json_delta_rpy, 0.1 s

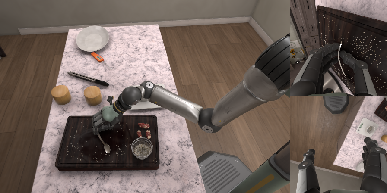R 485 21 518, 0 0 -100, 0 100 0, 126, tips 0 -75 145, 23 74 147, 0 74 147, -23 74 147. L 440 679 79, 17 68 -71, -29 -66 -70, 3, tips 0 11 146, 23 -7 146, 0 -10 147, -23 -6 146. Camera -70 757 869, 54 -35 -77, -54 -84 1

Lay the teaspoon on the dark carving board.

{"left": {"position": {"x": -0.4, "y": -1.7, "z": 1.0}, "grip": 0.06}}
